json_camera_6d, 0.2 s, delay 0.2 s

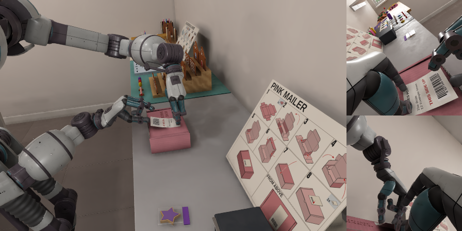R -98 -8 1053, 96 24 18, 29 -74 -61, 22, tips 22 27 152, 23 84 155, 9 55 93. L 13 7 1065, 9 90 42, -23 -39 89, 11, tips 21 -37 153, 23 -82 155, 9 -54 93. Base. Camera 571, -9 -89 -45
{"right": {"position": [-0.098, -0.008, 1.053], "rotation": [0.016, -0.635, 0.772, 0.295, -0.735, -0.611], "gripper": 0.022, "thumb": [0.022, 0.027, 0.152], "index": [0.023, 0.084, 0.155], "middle": [0.009, 0.055, 0.093]}, "left": {"position": [0.013, 0.007, 1.065], "rotation": [-0.969, 0.177, -0.170, -0.228, -0.394, 0.891], "gripper": 0.011, "thumb": [0.021, -0.037, 0.153], "index": [0.023, -0.082, 0.155], "middle": [0.009, -0.054, 0.093]}, "base": [0.000, 0.000, 0.000]}

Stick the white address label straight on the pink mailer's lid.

{"right": {"position": [-0.138, 0.015, 1.026], "rotation": [-0.109, -0.484, 0.868, 0.298, -0.849, -0.436], "gripper": 0.031, "thumb": [0.021, 0.022, 0.154], "index": [0.022, 0.093, 0.155], "middle": [0.009, 0.055, 0.093]}, "left": {"position": [0.015, 0.016, 1.072], "rotation": [-0.969, 0.183, -0.166, -0.230, -0.421, 0.877], "gripper": 0.011, "thumb": [0.022, -0.034, 0.153], "index": [0.024, -0.078, 0.155], "middle": [0.009, -0.053, 0.092]}, "base": [0.000, 0.000, 0.000]}
